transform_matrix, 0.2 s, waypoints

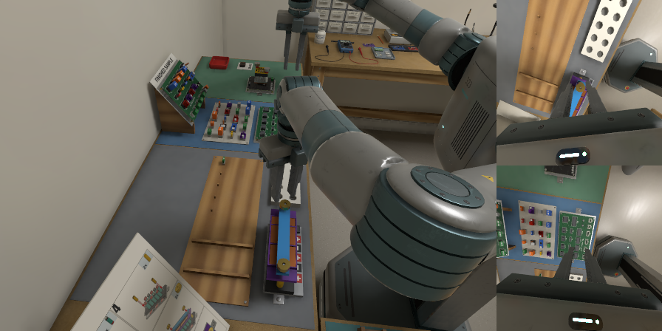R 557 -317 235, 1 1 -100, -100 -7 -1, 28. L 528 182 134, 1 0 -100, -83 -56 0, 33. Base. Camera 539 695 669, 11 -74 -67, -98 -17 3
right matrix: 0.066 -0.998 0.006 0.557 -0.998 -0.066 0.006 -0.317 -0.005 -0.006 -1.000 0.235; gripper: 0.028
left matrix: 0.559 -0.829 0.006 0.528 -0.829 -0.559 0.000 0.182 0.003 -0.005 -1.000 0.134; gripper: 0.033
base: 0.000 0.000 0.000

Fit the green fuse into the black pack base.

right matrix: 0.066 -0.998 0.005 0.557 -0.998 -0.066 0.006 -0.317 -0.006 -0.006 -1.000 0.235
left matrix: 0.701 -0.713 0.005 0.563 -0.713 -0.701 0.002 0.143 0.002 -0.004 -1.000 0.138
